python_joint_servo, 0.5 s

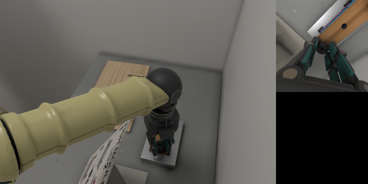R joints 112 42 57 87 107 73 -63, 848 -297 98, 1 0 -100, 98 18 1, 28. Torso joints 613. Camera 772 -684 711, 3 70 -71, 100 -7 -2
arm.servo_j([1.955, 0.734, 0.988, 1.511, 1.876, 1.277, -1.104])
arm.gripper.move(0.028)
torso.move(0.613)

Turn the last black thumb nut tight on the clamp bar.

arm.servo_j([2.009, 0.703, 0.891, 1.505, 1.946, 1.226, -0.089])
arm.gripper.move(0.016)
